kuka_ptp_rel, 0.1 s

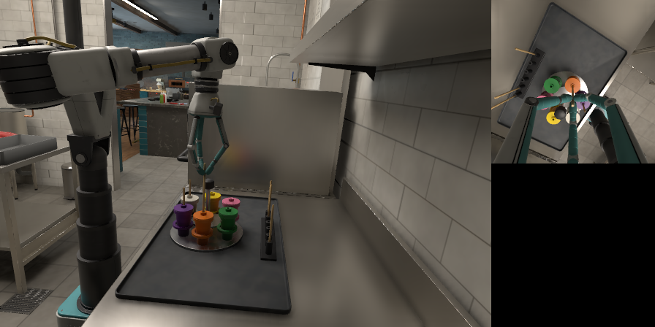R joints 83 61 -73 101 -92 102 38, 487 -284 230, 0 -1 -100, -100 -2 0, 3, tips 0 -9 200, 6 4 200, -7 4 200. Torso joints 451. Base. Camera 639 -1026 462, -6 96 -26, 100 8 6

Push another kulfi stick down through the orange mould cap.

GRIP(0.0)
